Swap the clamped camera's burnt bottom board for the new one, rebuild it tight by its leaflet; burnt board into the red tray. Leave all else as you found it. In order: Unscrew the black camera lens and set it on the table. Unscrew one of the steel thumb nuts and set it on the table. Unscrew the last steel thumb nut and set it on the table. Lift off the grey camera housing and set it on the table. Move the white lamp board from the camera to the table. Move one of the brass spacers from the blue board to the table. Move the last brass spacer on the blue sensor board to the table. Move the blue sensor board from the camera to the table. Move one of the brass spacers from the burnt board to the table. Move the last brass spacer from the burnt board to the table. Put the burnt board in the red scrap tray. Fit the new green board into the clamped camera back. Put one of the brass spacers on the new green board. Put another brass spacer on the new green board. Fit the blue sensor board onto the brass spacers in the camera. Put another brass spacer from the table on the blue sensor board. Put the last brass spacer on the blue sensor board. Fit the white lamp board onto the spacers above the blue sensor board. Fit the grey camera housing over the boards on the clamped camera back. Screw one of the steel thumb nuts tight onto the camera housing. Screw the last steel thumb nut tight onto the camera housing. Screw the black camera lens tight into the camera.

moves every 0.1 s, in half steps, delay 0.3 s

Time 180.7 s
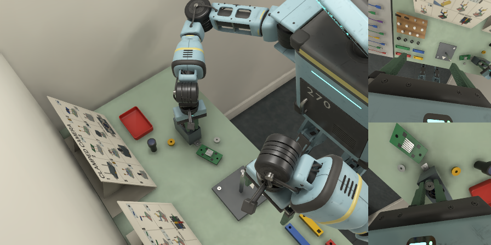C556 R483782429500600500412500452022e495709503 L531704325500600500442500581110e596682298

R502500501500390500500e498494499
R504500501500390500500
R504500501500392500500
R504500501500390500500
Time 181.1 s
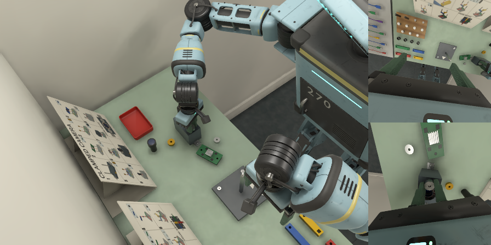C556 R482782429500600500464500407022e495708503 L531704325500600500442500581110e596682298

R504500501500390500500e499492497
R504500501500390500500
R504500501500392500500
R504500501500390500500
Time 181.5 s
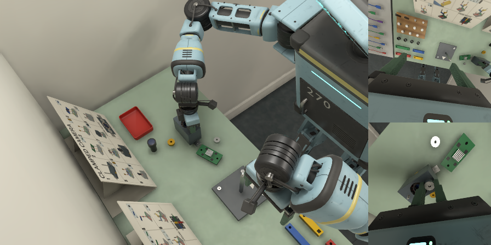C556 R482782429501600500553500415022e495707503 L531704325500600500442500581110e596682298

R504500501499390502500e499496497
R504500501499392502500
R504500501502390501500
R502500501502390501500
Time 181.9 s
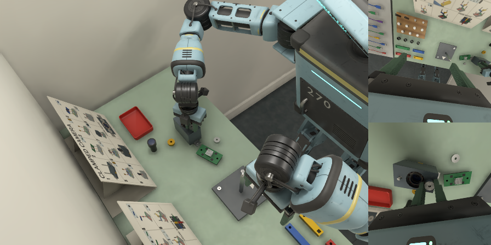C556 R483782429500600500596499471022e495707503 L531704325500600500442500581110e596682298

R502500501502392501500e498492499
R502500501500390500500
R502500501500392500500
R502500501500392500500
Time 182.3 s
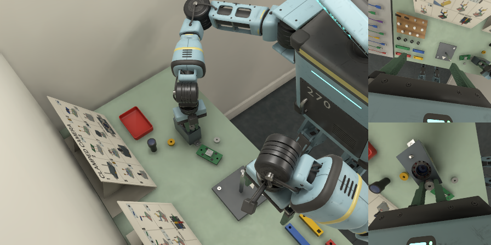C556 R483782429501600500586500551022e495706502 L531704325500600500442500581110e596682298

R502498501499392502500e499490497
R502500501499392502500
R502500501500392500500
R502500501500392500500
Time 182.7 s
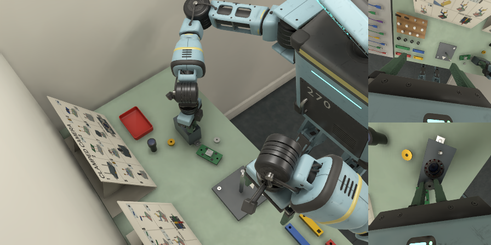C556 R483782429501600500511500599022e494705502 L531704325500600500442500581110e596682298

R502500501500392500500
R502500501499392502500e500494500
R502498501499398502500
R502500501500422500500
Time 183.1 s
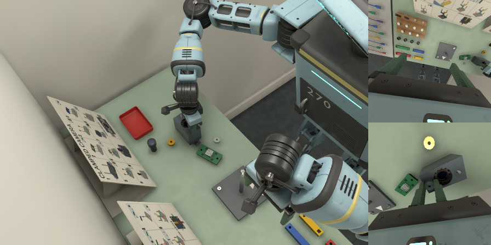C556 R483782429501600500434500575022e494705502 L531704325500600500442500581110e596682298

R503500499500450500500
R503500499500476500500
hold
hold
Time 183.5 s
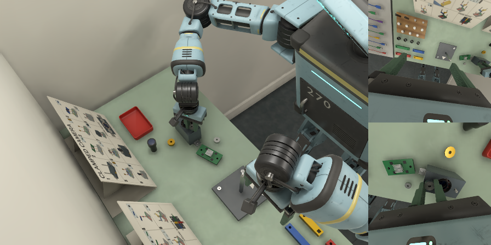C556 R483782429500600500406500535022e494704502 L531704325500600500442500581110e596682298

R503500499500500500514
hold
hold
R503500499500502500500
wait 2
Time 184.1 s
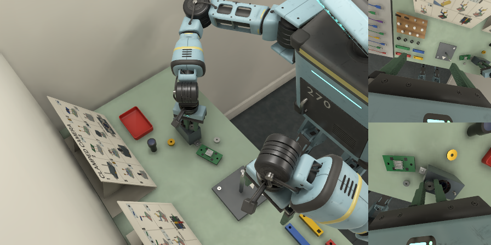C556 R483782429500600500405500532022e494704502 L531704325500600500442500581110e596682298

R498498499500504500500
R497498501500526500500
R499500502500552500500
R500500500500578500500e500498500
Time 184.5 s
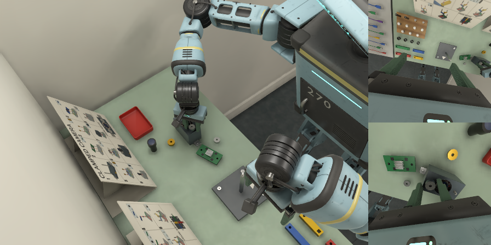C556 R483782429500600500407500536036e494704502 L531704325500600500442500581110e596682298

R500500500500598500500
R500500500500606500500
R500502500500608500500
R500500500500606500500e498498499
